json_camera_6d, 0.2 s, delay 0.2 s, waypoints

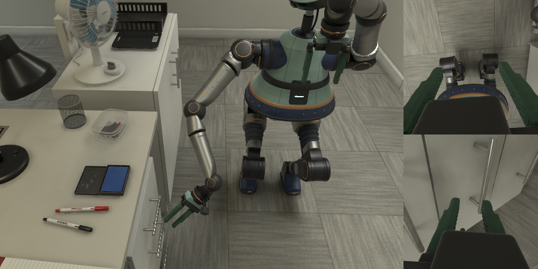R -117 331 1248, -71 68 19, 68 58 45, 31. L 344 -161 956, 0 75 66, -100 -2 3, 80. Camera 1514, -1 -75 -66
{"right": {"position": [-0.117, 0.331, 1.248], "rotation": [-0.195, -0.446, 0.874, 0.678, 0.582, 0.449], "gripper": 0.031}, "left": {"position": [0.344, -0.161, 0.956], "rotation": [-0.038, 0.656, -0.754, -0.999, -0.022, 0.031], "gripper": 0.080}}

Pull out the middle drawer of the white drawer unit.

{"right": {"position": [-0.116, 0.360, 1.273], "rotation": [-0.196, -0.449, 0.872, 0.677, 0.581, 0.452], "gripper": 0.031}, "left": {"position": [0.345, -0.133, 0.980], "rotation": [-0.038, 0.656, -0.754, -0.999, -0.022, 0.031], "gripper": 0.080}}
